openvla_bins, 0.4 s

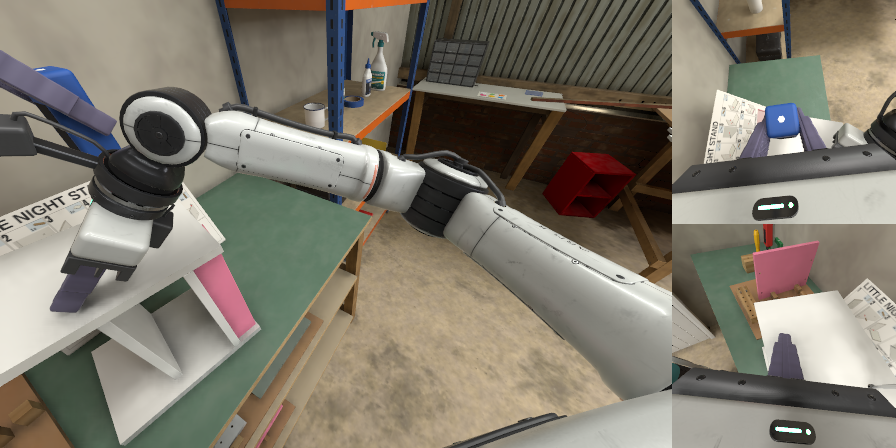R -321 91 295, -66 70 27, -40 -63 66, 0. L -328 -140 326, 25 25 94, 90 30 -32, 42. Base. Head -15 43. Camera 585, 0 -73 -69

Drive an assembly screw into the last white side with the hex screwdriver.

128 128 128 128 128 128 0 128 129 129 128 128 128 63 128 128 128 128 128
